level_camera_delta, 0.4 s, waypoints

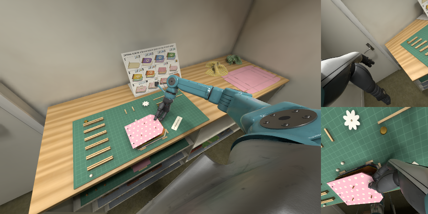R -24 506 381, -57 30 -76, 24 95 20, 0, tips 15 40 124, 21 52 126, 4 54 125. L -515 161 -88, 0 100 0, 60 0 -80, 96, tips 15 12 123, 21 -106 124, 4 -106 125. Base. Head -37 47. Camera 572, 0 73 68, 100 0 0

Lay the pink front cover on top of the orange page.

R509489505483500519500t506534482i498475486m501491494 L500500500 B500500500
